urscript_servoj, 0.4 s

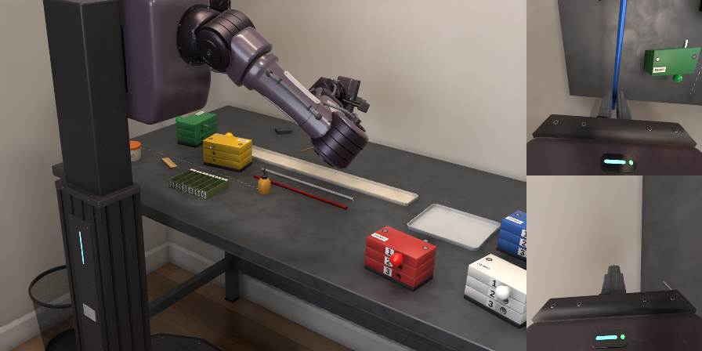R joints 19 53 -43 115 14 -44 -35, 616 -216 981, 94 4 -33, -33 1 -94, 0. L joints 113 32 -130 63 -74 29 -150, 606 324 990, 0 0 -100, -100 -3 0, 7. Torso joints 737. Base. Camera -856 -1112 1502, 70 59 -40, 65 -76 1
servoj([0.3235, 0.9337, -0.7566, 2.0012, 0.2359, -0.7631, -0.6170]) # right
rq_move(255) # right
servoj([1.9671, 0.5649, -2.2716, 1.1074, -1.2846, 0.5037, -2.6154]) # left
rq_move(238) # left
set_torso([0.737])
set_base([0.000, 0.000, 0.0000])

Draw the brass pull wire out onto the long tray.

servoj([0.2901, 1.1493, -0.4823, 1.9464, -0.3377, -0.5937, -0.1434]) # right
servoj([1.9681, 0.5645, -2.2717, 1.1069, -1.2854, 0.5045, -2.6160]) # left
rq_move(255) # left
